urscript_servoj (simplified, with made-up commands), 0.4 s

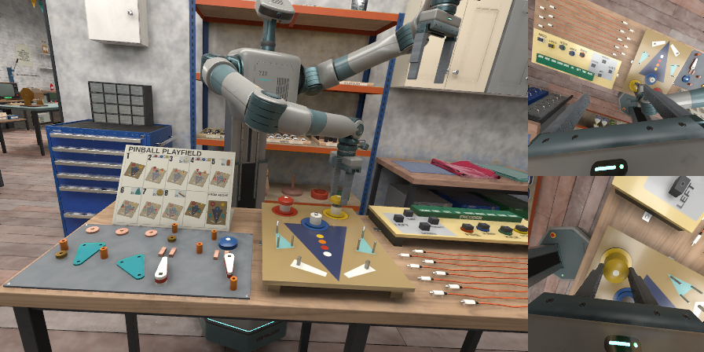R joints 75 4 -97 97 -107 85 15, 491 103 102, 0 0 -100, 98 -18 0, 57. L joints 121 35 -98 83 -66 103 -130, 631 232 533, 0 0 -100, 0 -100 0, 128. Torso joints 833. Base. Camera 1130 -598 452, -82 48 -30, 48 87 7
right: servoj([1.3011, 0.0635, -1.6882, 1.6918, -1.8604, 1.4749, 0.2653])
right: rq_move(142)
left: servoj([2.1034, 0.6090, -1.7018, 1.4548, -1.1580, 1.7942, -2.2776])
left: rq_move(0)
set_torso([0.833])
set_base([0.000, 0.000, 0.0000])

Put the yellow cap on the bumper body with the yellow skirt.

right: servoj([1.3015, 0.0681, -1.6882, 1.6943, -1.8603, 1.4744, 0.2633])
right: rq_move(161)
set_base([0.000, 0.000, 0.0001])
